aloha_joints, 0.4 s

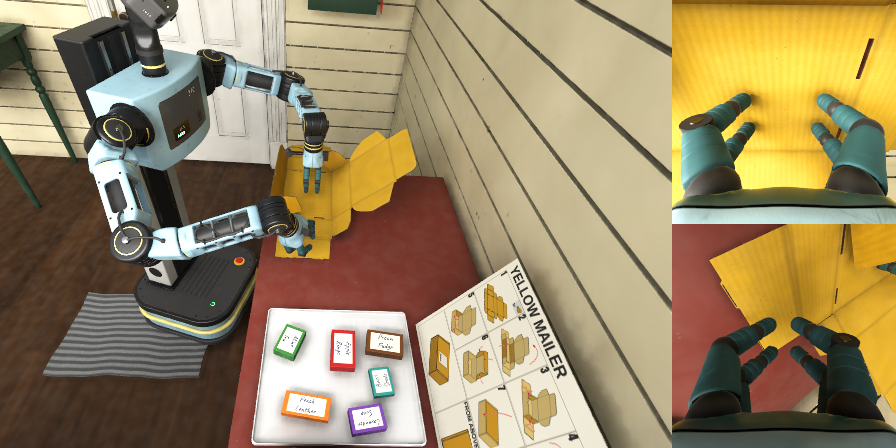R joints 48 45 -40 91 84 -82 -57, 543 -182 837, 15 53 -84, -1 85 53, 14, tips 18 -15 131, 19 15 131, -19 15 131, -19 -15 131. L joints 70 36 -74 100 74 -96 -14, 468 122 796, 0 0 -100, -27 96 0, 67, tips 19 42 131, 19 -42 130, -19 -42 130, -19 41 131. Torso joints 581. Base. Camera 762 -859 1594, -14 71 -69, 96 27 8
[1.213, 0.624, -1.299, 1.740, 1.293, -1.675, -0.237, 0.60, 0.019, 0.042, 0.131, 0.019, -0.042, 0.130, -0.019, -0.042, 0.130, -0.019, 0.041, 0.131, 0.844, 0.788, -0.694, 1.585, 1.470, -1.433, -1.003, 0.13, 0.018, -0.015, 0.131, 0.019, 0.015, 0.131, -0.019, 0.015, 0.131, -0.019, -0.015, 0.131, 0.581, 0.000, 0.000, 0.000]

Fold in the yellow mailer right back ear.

[1.202, 0.629, -1.312, 1.744, 1.283, -1.657, -0.291, 0.62, 0.019, 0.043, 0.131, 0.019, -0.043, 0.131, -0.019, -0.043, 0.131, -0.019, 0.043, 0.131, 0.849, 0.784, -0.696, 1.578, 1.469, -1.436, -1.004, 0.13, 0.019, -0.014, 0.131, 0.019, 0.015, 0.131, -0.019, 0.015, 0.131, -0.019, -0.015, 0.131, 0.580, 0.007, -0.020, 0.044]
